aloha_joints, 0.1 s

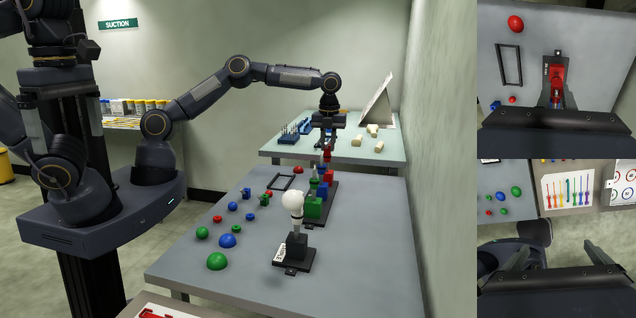R joints -32 -20 -22 101 -27 100 7, 271 -329 1159, 0 0 -100, 0 -100 0, 110. L joints 23 50 16 45 -32 82 -99, 607 419 953, 0 0 -100, 100 0 0, 21. Torso joints 500. Base. Camera 769 -735 1294, -38 87 -31, 92 39 -4
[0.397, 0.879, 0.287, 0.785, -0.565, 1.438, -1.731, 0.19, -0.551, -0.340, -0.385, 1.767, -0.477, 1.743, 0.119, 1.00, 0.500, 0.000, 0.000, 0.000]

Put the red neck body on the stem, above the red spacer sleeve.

[0.397, 0.880, 0.287, 0.784, -0.565, 1.439, -1.732, 0.32, -0.551, -0.340, -0.385, 1.767, -0.477, 1.743, 0.119, 1.00, 0.500, 0.000, 0.000, 0.000]
